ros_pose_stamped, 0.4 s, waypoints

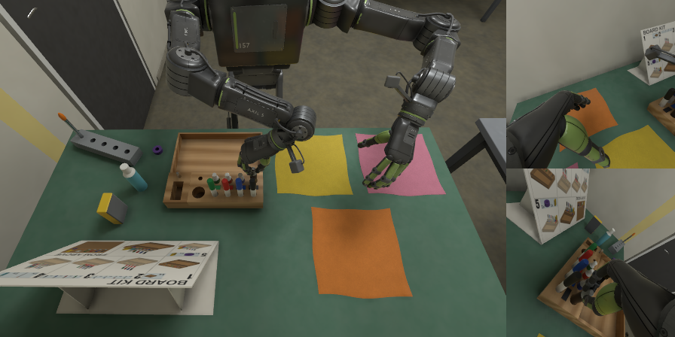R 482 -33 123, -3 -6 -100, 1 -100 6, 6, tips 14 35 124, 23 54 125, 6 58 125, -10 43 56, -22 42 51. L 522 258 203, -5 -46 -89, -99 11 0, 96, tips 15 12 123, 21 -106 124, 4 -106 125, -13 -107 122, -28 -104 102. Base. Camera 858 -33 760, -51 0 -86, 4 100 -2
right_pose: {position: {x: 0.4816, y: -0.0326, z: 0.1225}, orientation: {x: 0.999, y: 0.004, z: -0.018, w: 0.029}}
right_gripper: {position: 0.0058}
right_thumb: {thumb_x: 0.0140, thumb_y: 0.0353, thumb_z: 0.1243}
right_index: {index_x: 0.0235, index_y: 0.0538, index_z: 0.1254}
right_middle: {middle_x: 0.0065, middle_y: 0.0583, middle_z: 0.1255}
right_ring: {ring_x: -0.0103, ring_y: 0.0428, ring_z: 0.0560}
right_little: {little_x: -0.0218, little_y: 0.0418, little_z: 0.0513}
left_pose: {position: {x: 0.5221, y: 0.2577, z: 0.2033}, orientation: {x: 0.646, y: -0.725, z: 0.159, w: 0.177}}
left_gripper: {position: 0.0960}
left_thumb: {thumb_x: 0.0151, thumb_y: 0.0120, thumb_z: 0.1231}
left_index: {index_x: 0.0211, index_y: -0.1056, index_z: 0.1242}
left_middle: {middle_x: 0.0040, middle_y: -0.1062, middle_z: 0.1253}
left_ring: {ring_x: -0.0125, ring_y: -0.1069, ring_z: 0.1215}
left_little: {little_x: -0.0281, little_y: -0.1044, little_z: 0.1022}
base: {forward: 0.0000, left: 0.0000, turn_left: 0.000}

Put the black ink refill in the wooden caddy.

right_pose: {position: {x: 0.4816, y: -0.0326, z: 0.1045}, orientation: {x: 0.999, y: 0.005, z: -0.012, w: 0.030}}
right_gripper: {position: 0.0000}
right_thumb: {thumb_x: 0.0133, thumb_y: 0.0417, thumb_z: 0.1227}
right_index: {index_x: 0.0234, index_y: 0.0520, index_z: 0.1239}
right_middle: {middle_x: 0.0062, middle_y: 0.0532, middle_z: 0.1233}
right_ring: {ring_x: -0.0104, ring_y: 0.0431, ring_z: 0.0556}
right_little: {little_x: -0.0207, little_y: 0.0401, little_z: 0.0529}
left_pose: {position: {x: 0.5222, y: 0.2573, z: 0.2025}, orientation: {x: 0.646, y: -0.726, z: 0.159, w: 0.176}}
base: {forward: 0.0000, left: 0.0002, turn_left: 0.000}
